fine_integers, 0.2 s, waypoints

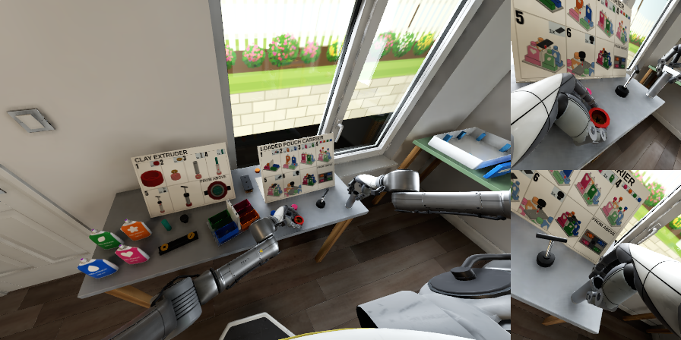R 517 -590 104, 0 0 -100, 100 2 0, 23, tips 16 32 134, 26 70 135, 7 71 135, -11 45 61. L 501 -312 16, -21 -80 -57, -97 25 0, 26, tips 13 -19 134, 16 -75 135, 7 -47 77, -11 -44 69. Camera 135 -23 744, 71 -16 -69, -22 -98 0
51711,-58979,10417,-22013,-22367,-41,2262,1556,3198,13352,2596,7015,13519,688,7144,13516,-1109,4504,6129,50083,-31180,1647,13920,-17990,7296,2565,1345,-1941,13412,1632,-7530,13544,690,-4722,7694,-1081,-4360,6910

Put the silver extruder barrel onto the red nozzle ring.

51515,-57888,11303,-20385,-23838,-37,766,1692,4725,12881,2471,6248,13316,649,6424,13195,-1109,4704,6029,50075,-31147,1685,13916,-17989,7304,1065,1532,-3971,13028,1937,-5525,13046,690,-4722,7394,-1081,-4360,6610
